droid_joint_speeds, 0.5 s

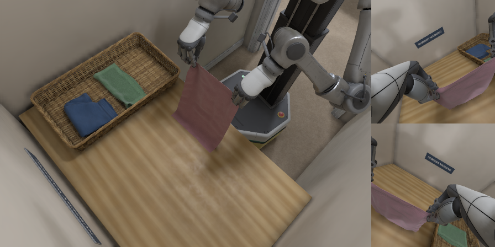R joints 47 20 -48 112 20 -93 65, 633 22 320, 4 14 -99, 99 13 6, 0, tips 17 42 136, 27 54 136, 6 51 135, -11 51 132. L joints 27 36 -25 128 23 -97 57, 605 225 320, 7 -13 -99, -99 -13 -5, 0, tips 17 -40 136, 24 -54 135, 6 -52 136, -11 -51 131. Torso joints 892. Base. Camera 1070 496 1089, -31 -34 -89, -80 60 6

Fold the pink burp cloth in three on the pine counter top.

[0.03, 0.00, 0.04, 0.12, 0.02, -0.12, 0.02, 1.00, 0.000, -0.002, -0.002, 0.000, 0.000, 0.000, 0.000, 0.000, 0.000, 0.000, 0.000, 0.000, 0.04, 0.01, 0.03, 0.12, 0.02, -0.12, 0.03, 1.00, 0.000, 0.000, 0.000, 0.000, 0.000, 0.000, 0.000, 0.000, 0.000, 0.000, 0.000, 0.000, 0.000, 0.000, 0.000, 0.000]
